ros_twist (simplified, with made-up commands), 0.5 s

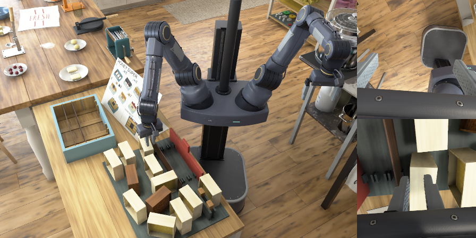R 379 -367 158, 0 -1 -100, 49 -87 0, 21. L 363 330 455, 0 0 -100, 0 -100 0, 110. Base. Camera 1408 -217 1314, -72 -1 -70, -4 100 2

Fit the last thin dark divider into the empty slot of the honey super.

right_twist: {linear: {x: 0.059, y: 0.124, z: -0.063}, angular: {x: 0.00, y: 0.00, z: 0.02}}
right_gripper: {position: 0.021}
left_twist: {linear: {x: 0.000, y: 0.001, z: 0.000}, angular: {x: 0.00, y: 0.00, z: 0.00}}
left_gripper: {position: 0.110}
cmd_vel: {linear: {x: 0.000, y: 0.000}, angular: {z: 0.000}}
